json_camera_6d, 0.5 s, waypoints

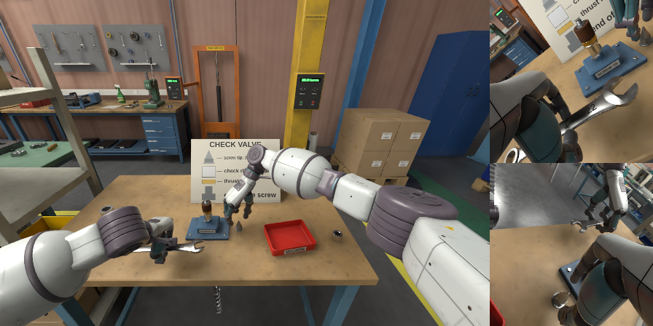R -25 214 748, -1 88 48, -83 26 -49, 27, tips 21 25 153, 22 91 155, 9 54 93. L -256 283 624, -5 87 48, 6 49 -87, 6, tips 25 -39 133, 26 -77 135, 9 -55 79. Base. Camera 593, 0 -88 -47
{"right": {"position": [-0.025, 0.214, 0.748], "rotation": [0.556, 0.400, -0.728, -0.831, 0.259, -0.492], "gripper": 0.027, "thumb": [0.021, 0.025, 0.153], "index": [0.022, 0.091, 0.155], "middle": [0.009, 0.054, 0.093]}, "left": {"position": [-0.256, 0.283, 0.624], "rotation": [0.997, 0.018, 0.079, 0.060, 0.487, -0.871], "gripper": 0.006, "thumb": [0.025, -0.039, 0.133], "index": [0.026, -0.077, 0.135], "middle": [0.009, -0.055, 0.079]}, "base": [0.000, 0.000, 0.000]}

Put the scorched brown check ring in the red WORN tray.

{"right": {"position": [-0.095, 0.099, 0.681], "rotation": [0.259, 0.628, -0.734, -0.966, 0.153, -0.211], "gripper": 0.033, "thumb": [0.021, 0.021, 0.153], "index": [0.021, 0.095, 0.155], "middle": [0.009, 0.054, 0.093]}, "left": {"position": [-0.255, 0.283, 0.623], "rotation": [0.997, 0.018, 0.079, 0.060, 0.487, -0.871], "gripper": 0.000, "thumb": [0.026, -0.049, 0.129], "index": [0.028, -0.067, 0.130], "middle": [0.009, -0.055, 0.079]}, "base": [0.000, 0.000, 0.000]}
